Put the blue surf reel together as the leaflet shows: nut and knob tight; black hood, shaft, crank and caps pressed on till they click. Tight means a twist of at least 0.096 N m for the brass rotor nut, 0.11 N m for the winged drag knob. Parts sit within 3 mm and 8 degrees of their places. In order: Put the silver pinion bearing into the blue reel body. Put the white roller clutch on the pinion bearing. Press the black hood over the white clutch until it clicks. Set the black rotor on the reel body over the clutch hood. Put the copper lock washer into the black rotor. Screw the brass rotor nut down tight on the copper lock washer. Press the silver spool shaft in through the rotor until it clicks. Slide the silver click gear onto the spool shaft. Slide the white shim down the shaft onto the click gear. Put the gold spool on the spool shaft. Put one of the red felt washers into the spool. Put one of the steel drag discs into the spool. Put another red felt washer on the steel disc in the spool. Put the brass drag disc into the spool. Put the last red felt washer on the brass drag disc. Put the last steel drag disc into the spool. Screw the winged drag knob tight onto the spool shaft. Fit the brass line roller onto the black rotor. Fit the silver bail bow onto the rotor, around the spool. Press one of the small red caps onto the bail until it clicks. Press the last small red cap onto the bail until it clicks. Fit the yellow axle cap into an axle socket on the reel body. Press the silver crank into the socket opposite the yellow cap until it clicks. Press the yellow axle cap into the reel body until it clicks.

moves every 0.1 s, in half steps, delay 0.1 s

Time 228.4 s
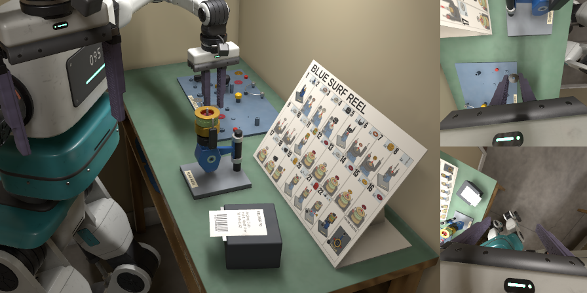C534 R452592392500600500422500438128e406560344 L500663538500600500410500456028e458599602

L497420429500480500500e576476463
L493426424498482502500
L493432420498482502500
L493436414500480500500
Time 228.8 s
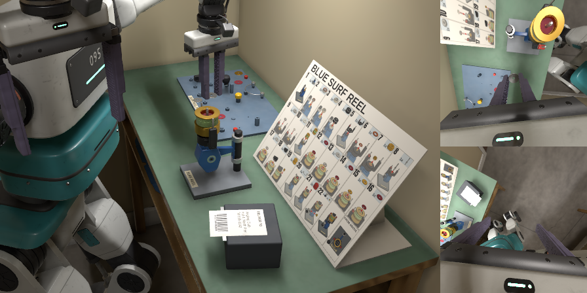C534 R452591392500600500422500438128e406560344 L499644520500600500419500442028e479592591

L493446410500480500500
L492458408498482500500
L493474414498484500500e553464427
L493490424498486500500e540470435
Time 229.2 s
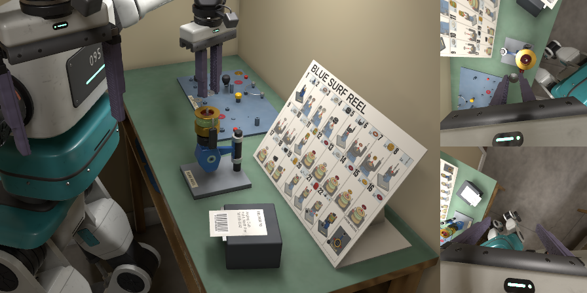C534 R452592392500600500422500438128e406560344 L497634500500600501428501431028e494584573

L495502442498488500500
L499510462498492500500
L498512478498496500500
hold
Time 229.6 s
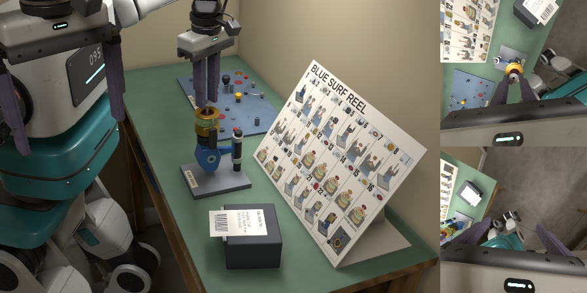C534 R452592392500600500422500438128e406560344 L496636491500600500433500426028e499582564

hold
hold
hold
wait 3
L504500497
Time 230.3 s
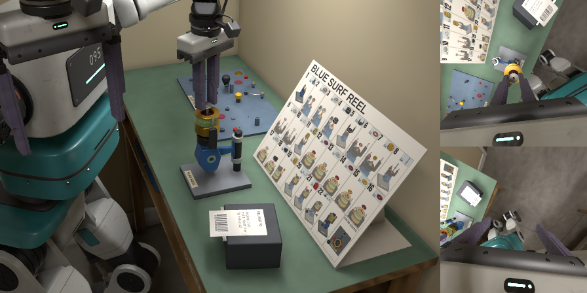C534 R452592392500600500422500438128e406560344 L496636491500600500433500426028e499582564

L505500495
L505502495
L502504498
L500508500
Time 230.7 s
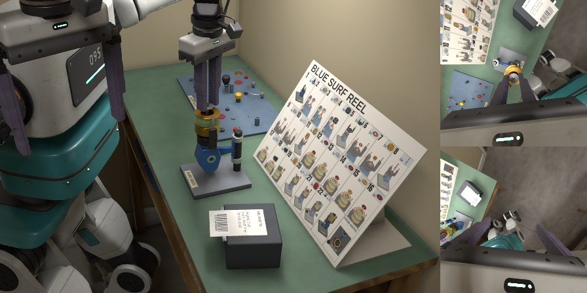C534 R452592392500600500422500438128e406560344 L497636490500600500433500426028e500582564

L500510500
L500510500
L500510500
L500512500
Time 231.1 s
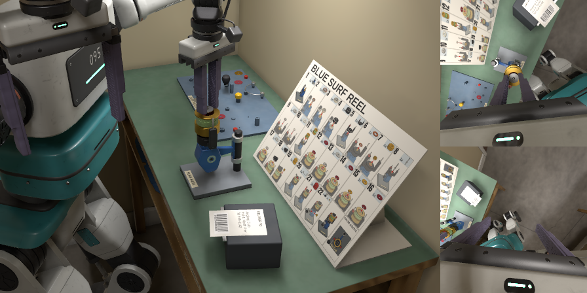C534 R452592392500600500422500438128e406560344 L497638490500600500433500426028e500583564

L500508500
hold
hold
L500500500500500500510
L500500500500500500509
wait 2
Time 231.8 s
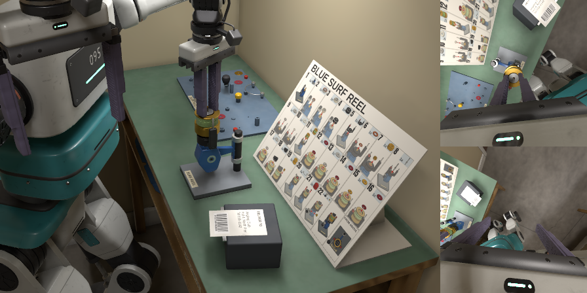C534 R452592392500600500422500438128e406560344 L497640490500600500433500426028e500584564

hold
hold
L500496502
L500482508500498500500
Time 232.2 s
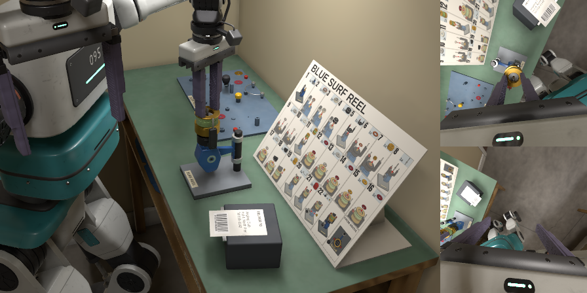C534 R452592392500600500422500438128e406560344 L497639490500600500433500426037e500584564

L499470518500496500500
L498472541500492500500
L496482566500490500500
L498492586500488500500
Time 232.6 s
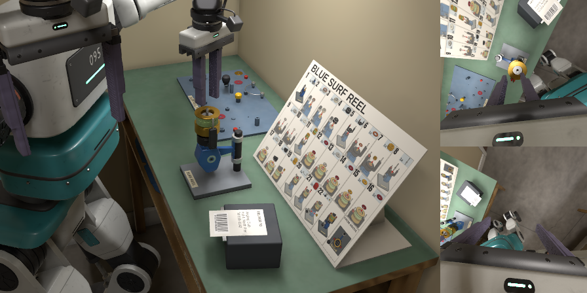C534 R452592392500600500422500438128e406560344 L497634499500600500437500422037e495583573

L501498598502486500500
L501504602502486500500
L503506601500486502500
L507508600502486502500
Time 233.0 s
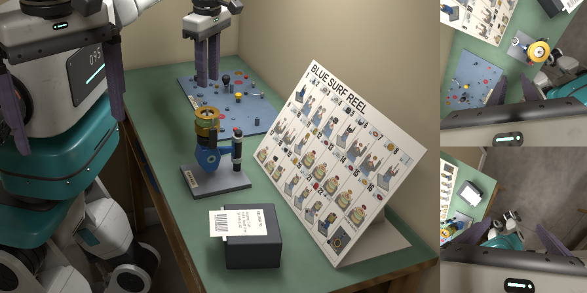C534 R452592392500600500422500438128e406560344 L497634518500600499444500417037e483587587

L510510602502486500505
L511512600502486500500
L511514600502486500500
L515516599502486500500
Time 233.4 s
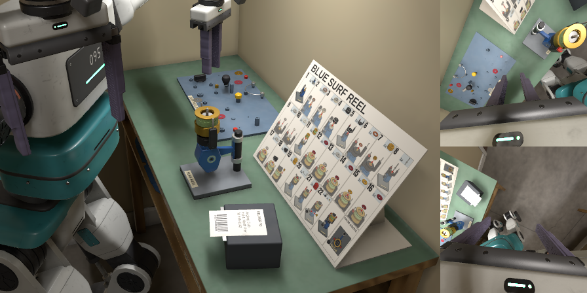C534 R452592392500600500422500438128e406560344 L499637544500600499455499411041e459595602

L517518601502486500500
L517520599502486500500
L519522598502486500500e451514511
L523524595502486500500e460514506
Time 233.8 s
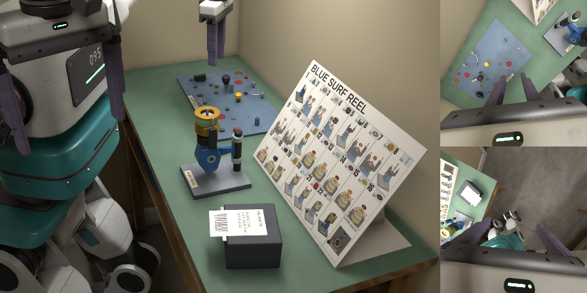C534 R452592392500600500422500438128e406560344 L503641563500600499464499407042e447598605

Re500502500 L525526595502486500500e472512503
L526528595502486500500
L528530592502486500500
L528536590502486500500
